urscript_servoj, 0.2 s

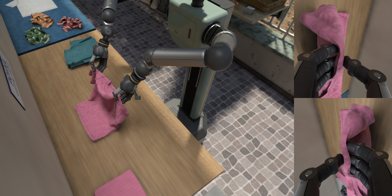R joints 120 44 -122 113 -42 -14 -30, 651 -155 1074, 61 25 -76, -78 0 -62, 0, tips 0 -5 142, 23 11 147, 0 11 146, -23 11 147. L joints 120 35 -122 112 -45 -16 -21, 648 112 1071, 61 -21 -77, 78 0 62, 0, tips 0 5 142, 23 -11 147, 0 -11 145, -23 -11 146. Torso joints 759. Base. Camera 890 767 1898, -35 -53 -77, -83 55 -1
servoj([2.0889, 0.7717, -2.1357, 1.9658, -0.7396, -0.2362, -0.5181]) # right
rq_move(255) # right
set_thumb([0.000, -0.005, 0.142]) # right
set_index([0.023, 0.011, 0.147]) # right
set_middle([0.000, 0.011, 0.146]) # right
set_ring([-0.023, 0.011, 0.147]) # right
servoj([2.0962, 0.6161, -2.1347, 1.9515, -0.7869, -0.2757, -0.3701]) # left
rq_move(255) # left
set_thumb([0.000, 0.005, 0.142]) # left
set_index([0.023, -0.011, 0.147]) # left
set_middle([0.000, -0.011, 0.145]) # left
set_ring([-0.023, -0.011, 0.146]) # left
set_torso([0.759])
set_base([0.000, 0.000, 0.0000])

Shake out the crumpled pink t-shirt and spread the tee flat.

servoj([2.0535, 0.8059, -2.1454, 2.0418, -0.7232, -0.3169, -0.5166]) # right
set_thumb([0.000, 0.004, 0.137]) # right
set_middle([0.000, -0.004, 0.139]) # right
set_ring([-0.023, 0.011, 0.146]) # right
servoj([2.0644, 0.6386, -2.1498, 2.0301, -0.7697, -0.3655, -0.3500]) # left
set_thumb([0.000, -0.004, 0.137]) # left
set_middle([0.000, 0.003, 0.139]) # left
set_ring([-0.023, -0.012, 0.147]) # left
set_base([0.000, 0.000, -0.0004])
